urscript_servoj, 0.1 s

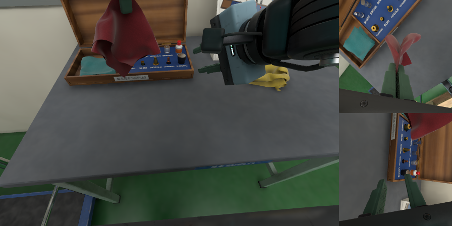R joints 146 47 -89 133 -115 68 -23, 513 -98 171, 68 35 -64, 57 30 77, 33. L joints 157 11 -88 74 -78 107 4, 556 56 266, 22 13 -97, -83 -50 -26, 3. Torso joints 263. Base. Head -4 53. Camera 231 -5 355, 60 -4 -80, -7 -100 0
servoj([2.5432, 0.8228, -1.5607, 2.3145, -1.9992, 1.1813, -0.4035]) # right
rq_move(179) # right
servoj([2.7343, 0.1951, -1.5297, 1.2865, -1.3579, 1.8733, 0.0682]) # left
rq_move(249) # left
set_torso([0.263])
set_base([0.000, 0.000, 0.0000])
set_head([-0.0690, 0.9263])

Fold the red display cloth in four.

servoj([2.5093, 0.8083, -1.5670, 2.3493, -2.1382, 1.1003, -0.3501]) # right
servoj([2.7419, 0.1600, -1.5397, 1.2329, -1.3540, 1.8887, 0.1160]) # left
rq_move(255) # left
set_base([0.000, 0.000, 0.0001])
